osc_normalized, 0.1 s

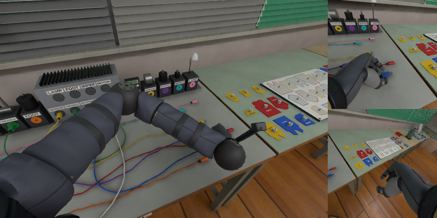R 430 -382 1090, 8 24 -97, 94 -34 -1, 13, tips 15 27 125, 15 67 126, 7 43 74, -10 40 66, -22 39 60. L 533 -89 826, 43 -48 -77, -74 -67 0, 13, tips 15 -27 124, 15 -66 126, 6 -44 74, -10 -40 66, -21 -39 59. Base. Head 20 43. Camera 129 28 1295, 69 25 -68, 34 -94 0

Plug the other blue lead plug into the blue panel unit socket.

[0.000, 0.000, 0.000, 0.000, 0.000, 0.000, 0.73, 0.000, 0.000, 0.000, 0.000, 0.000, 0.000, 0.000, 0.000, 0.000, 0.000, 0.000, 0.000, 0.000, 0.000, 0.000, -0.002, 0.000, -0.018, 0.000, 0.000, 0.000, 0.73, 0.000, 0.000, 0.000, 0.000, 0.000, 0.000, 0.000, 0.000, 0.000, 0.000, 0.000, 0.000, 0.000, 0.000, 0.000, 0.000, 0.000, 0.000, 0.000, 0.000]
